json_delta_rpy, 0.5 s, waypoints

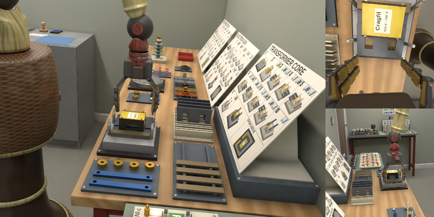R 428 -263 64, 0 -1 -100, -95 31 0, 110. Base. Camera 113 -1156 498, 39 83 -41, 92 -39 9

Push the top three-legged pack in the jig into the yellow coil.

{"arm": {"position": {"x": -6.8, "y": -15.1, "z": -13.4}, "rotation": {"roll": 0.6, "pitch": -0.2, "yaw": -0.1}, "grip": 0.76}, "base": {"forward": 0.1, "left": 0.1, "turn_left": 0.0}}
